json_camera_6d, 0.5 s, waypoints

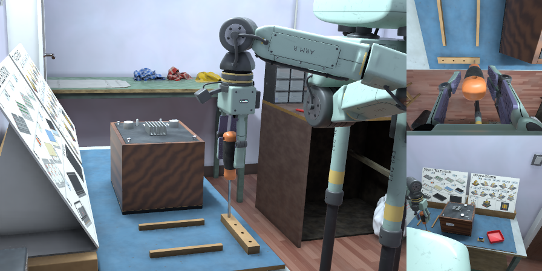R 62 40 1017, -4 97 24, -29 -24 93, 56. Base. Camera 441, 4 -97 -24
{"arm": {"position": [0.062, 0.040, 1.017], "rotation": [-0.955, 0.037, -0.294, -0.294, -0.237, 0.926], "gripper": 0.056}, "base": [0.000, 0.000, 0.000]}

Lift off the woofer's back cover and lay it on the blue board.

{"arm": {"position": [0.046, -0.063, 1.009], "rotation": [-0.995, -0.060, 0.081, 0.093, -0.233, 0.968], "gripper": 0.056}, "base": [0.000, 0.000, 0.000]}
